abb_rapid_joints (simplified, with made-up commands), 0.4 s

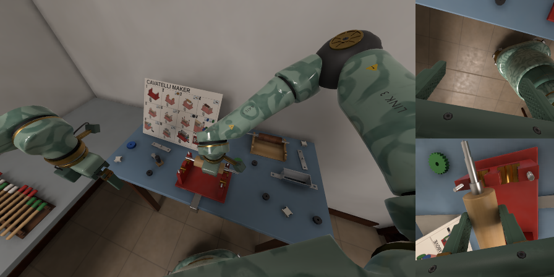R joints 112 16 -127 118 -127 75 -157, 412 -96 122, 22 -12 -97, -84 48 -25, 41. L joints 122 58 -126 126 -111 83 10, 392 260 193, 1 -1 -100, -50 -87 1, 110. Torso joints 331. Base. Camera 146 -15 586, 66 -13 -74, -19 -98 0
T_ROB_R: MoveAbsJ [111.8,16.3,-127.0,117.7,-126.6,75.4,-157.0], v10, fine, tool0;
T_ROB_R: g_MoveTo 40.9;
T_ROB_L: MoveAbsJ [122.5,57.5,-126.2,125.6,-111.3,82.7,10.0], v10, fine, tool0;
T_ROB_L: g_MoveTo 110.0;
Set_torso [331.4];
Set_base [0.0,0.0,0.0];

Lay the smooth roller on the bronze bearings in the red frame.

T_ROB_R: MoveAbsJ [111.3,15.8,-126.9,116.5,-126.5,75.2,-157.2], v20, fine, tool0;
T_ROB_R: g_MoveTo 30.8;
Set_base [0.1,0.0,0.0];
